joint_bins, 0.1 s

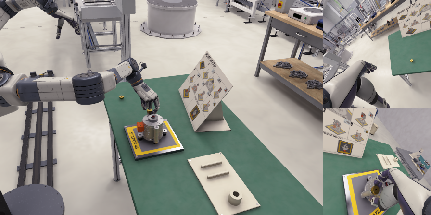R joints 111 58 -119 92 65 -89 109, 579 -457 997, 0 0 -100, 27 -96 0, 33, tips 15 23 124, 24 72 125, 6 71 125, -10 41 61, -22 39 55. L joints 116 34 -79 110 83 -97 74, 496 86 1226, 0 0 -100, -100 0 0, 96, tips 15 12 123, 21 -106 124, 4 -106 125, -13 -107 122, -28 -104 102. Torso joints 693. Camera -127 -1220 1714, 60 58 -56, 71 -70 4

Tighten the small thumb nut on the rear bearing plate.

131 141 128 134 126 153 87 87 128 128 128 128 128 128 128 128 128 128 128 128 128 128 128 128 128 128 128 128 128 128 255 128 128 128 128 128 128 128 128 128 128 128 128 128 128 128 128
